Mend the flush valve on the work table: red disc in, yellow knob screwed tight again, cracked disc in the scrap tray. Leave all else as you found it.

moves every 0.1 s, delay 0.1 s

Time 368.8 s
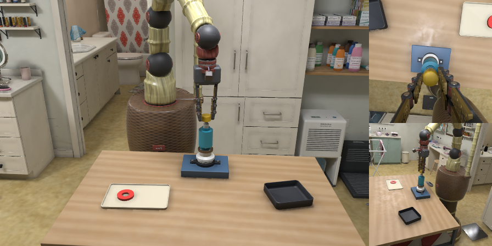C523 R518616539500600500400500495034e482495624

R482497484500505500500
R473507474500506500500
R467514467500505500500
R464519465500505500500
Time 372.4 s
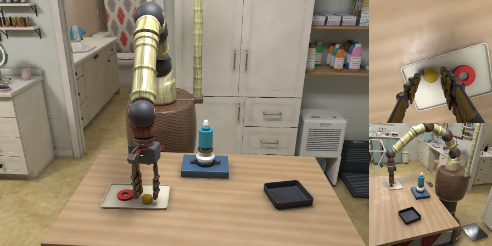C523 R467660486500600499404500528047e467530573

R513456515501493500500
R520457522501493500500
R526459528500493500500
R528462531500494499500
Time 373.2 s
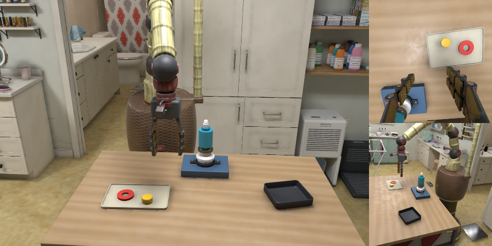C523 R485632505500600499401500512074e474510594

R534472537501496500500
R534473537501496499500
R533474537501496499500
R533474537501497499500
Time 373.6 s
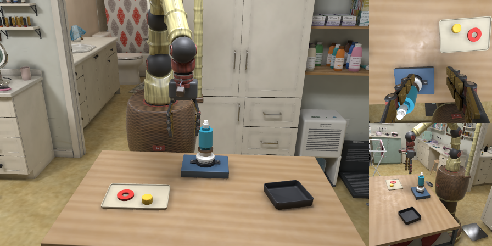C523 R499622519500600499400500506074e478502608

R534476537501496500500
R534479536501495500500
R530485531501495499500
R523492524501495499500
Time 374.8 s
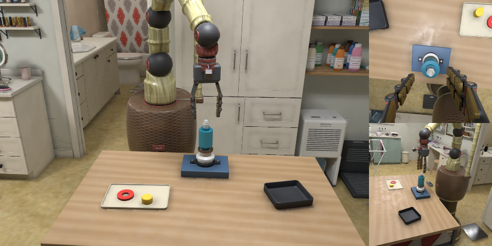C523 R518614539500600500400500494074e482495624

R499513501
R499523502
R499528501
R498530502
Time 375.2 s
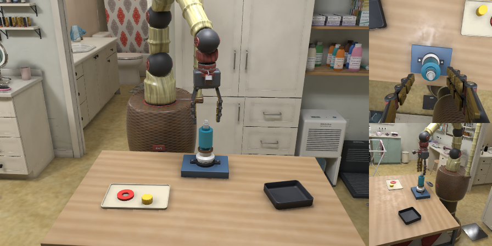C523 R518623539500600501400500494074e483497621

R498527501
R499521502499500500500
R499514501
R499506502
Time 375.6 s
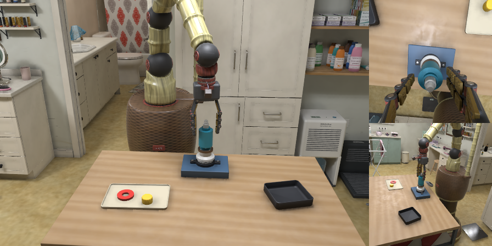C523 R518632539500600500400500494074e485500617

Re504499491
hold
R499499501500500500473
hold
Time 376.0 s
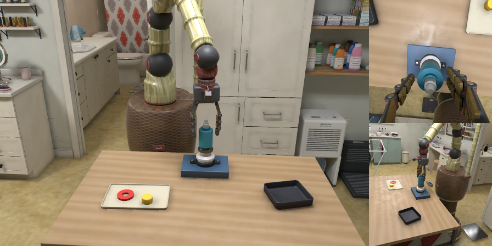C523 R518633539500600500400500494074e485500616

hold
hold
hold
R499498501
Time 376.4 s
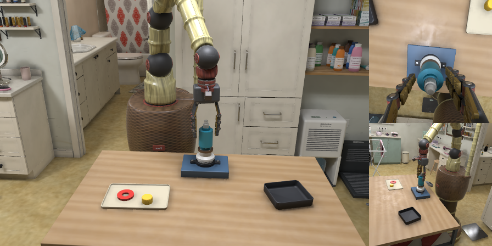C523 R518633539500600500400500494062e485500616

hold
hold
hold
hold
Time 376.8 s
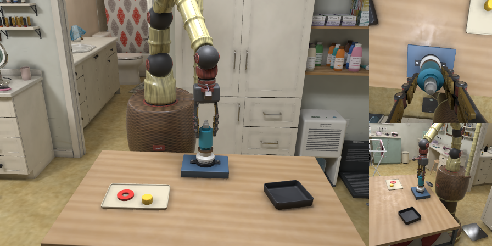C523 R518633539500600500400500494052e485500616

R499498501500500500492
hold
hold
hold
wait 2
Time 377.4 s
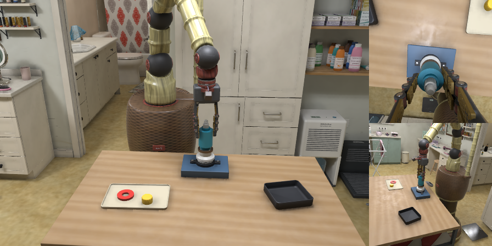C523 R518633539500600500400500494052e485500616

R499486501500500500504
R499473501
R499460501
R499457502
R499455501
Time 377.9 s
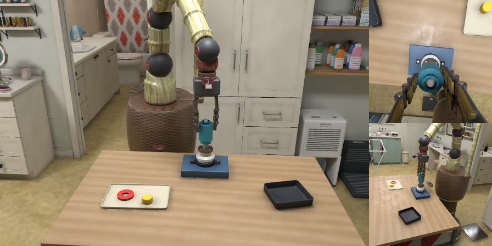C523 R518625539500600500400500494052e483497620

R499455500
R499458500
R498463500500501500500
R494475497500503500500
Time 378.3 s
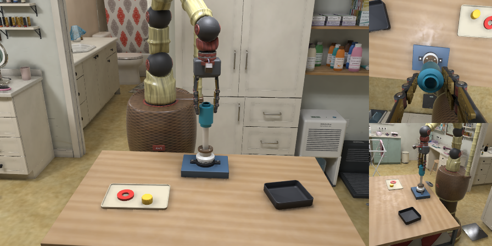C523 R518607539500600500400500494052e481493627

R488486491500504500500
R477499481500505500500
R469507472500505500500
R462515467500506500500
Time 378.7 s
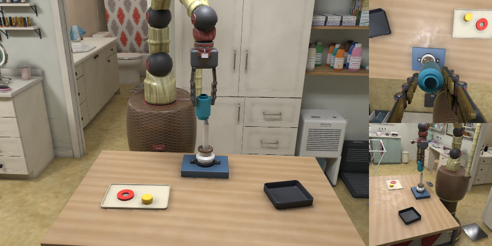C523 R512602534500600500400500500052e479494624

R460519466499505500500
R459523466499505500500
R460526467499505501500
R461529468499506501500
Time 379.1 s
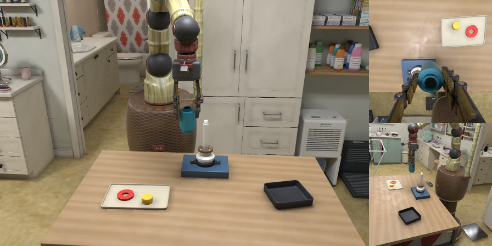C523 R497610519501600501400501507052e476499611

R463532469499506501500
R466535471499507500500
R469539473499507500500
R473545478499508501500
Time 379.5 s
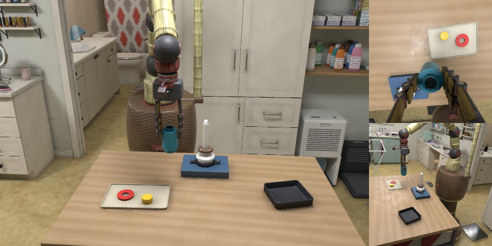C523 R484622508501600501401500515052e473505601

R478549483499508501500
R486551489499507501500
R492549495498506500500
R497539499498504500500
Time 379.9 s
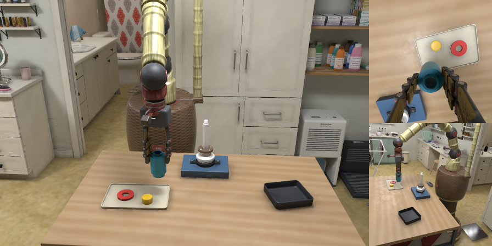C523 R475644499500600501403500526052e470517586

R499527502499502500500
R500516501
R500512502
hold
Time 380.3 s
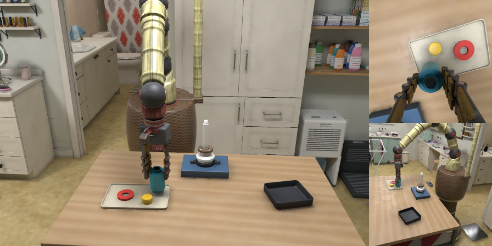C523 R475655499500600500404500529052e470521583

hold
R499500501
hold
hold
R499499501500500500510
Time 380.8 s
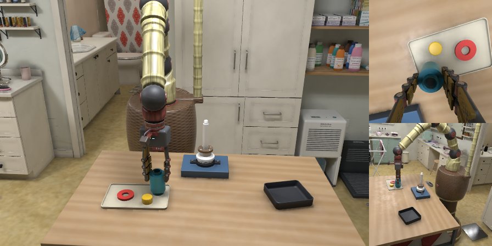C523 R475656499500600500404500529052e471521582

R499498501500500500513
hold
hold
hold
hold
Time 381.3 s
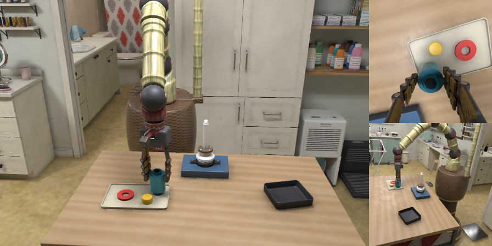C523 R475656499500600500404500529065e471521582

hold
R500497501
R500488501
R499477501
R499467501499499500500
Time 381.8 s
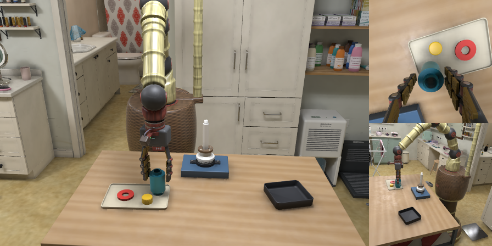C523 R475655499500600501404500529065e471521582

R500464503500498500511
R506462507500495500500
R513463513500493500500
R521464521500492500500
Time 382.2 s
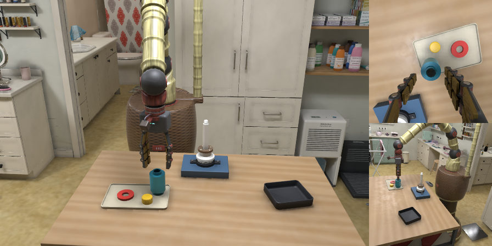C523 R476640501500600500403500524067e471512591

R527465527501492500500
R532468531501493500500
R534471532500494499500
R534474533500494499500
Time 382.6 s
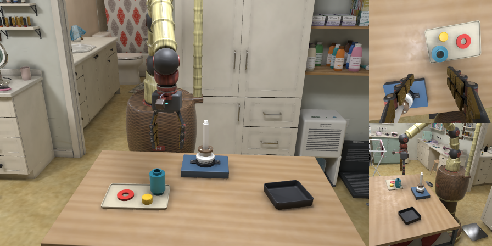C523 R488627511499600499401499515076e476504604

R534474534501495500500
R535476534501495500500
R536478534501495499500
R536480534501495499500
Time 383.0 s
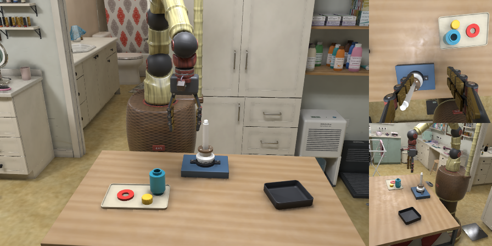C523 R502617524499600499400499507076e479497616

R535482534501495499500
R530488529501494500500
R523496523501493500500
R513504513501494499500
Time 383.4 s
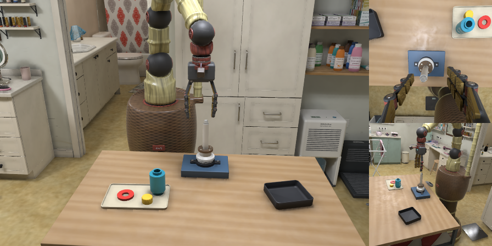C523 R515612537499600499400499499076e481495624

R505508506501496499500
R500506502
hold
hold
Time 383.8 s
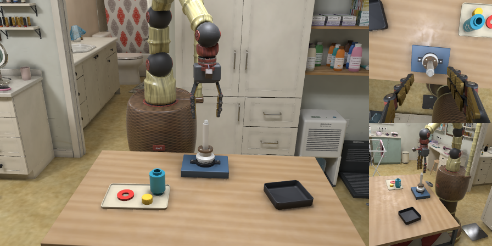C523 R518615539500600500400500494076e482495624

hold
R499498502
R499500501
R499507501
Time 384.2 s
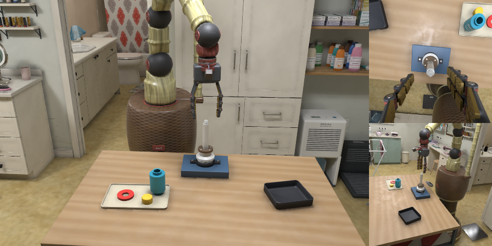C523 R518614539500600500400500494076e482495624

R499516501
R499528502
R499537501
R499545501
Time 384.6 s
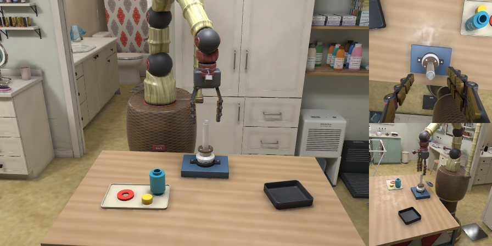C523 R518623539500600501400500494076e484498619

R498546501e511513474
R498542502
R499535502
R499526502
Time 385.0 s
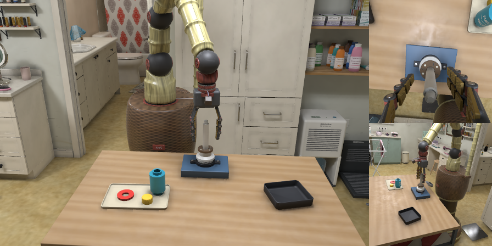C523 R518639539500600501400500494076e487502612

R499516502
R499506501
hold
hold
